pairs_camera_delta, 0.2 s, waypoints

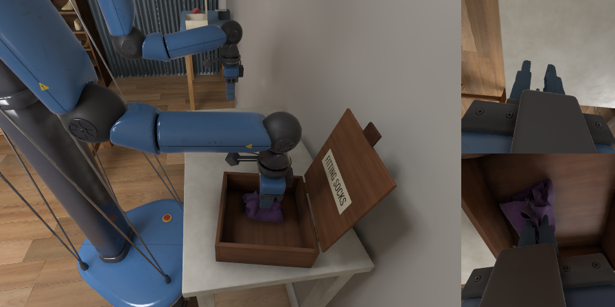R 87 118 584, -1 70 71, -6 71 -70, 10. L -2 -229 914, -2 75 66, 8 66 -75, 24. Base. Camera 539, 1 -75 -66

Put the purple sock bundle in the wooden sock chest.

R: position x=-2 y=+25 z=-1 rotation rx=+3.8 ry=+0.7 rz=+0.1 grip=-4 | L: position x=+0 y=+0 z=+0 | base forward=+0 left=+0 turn_left=+0.0
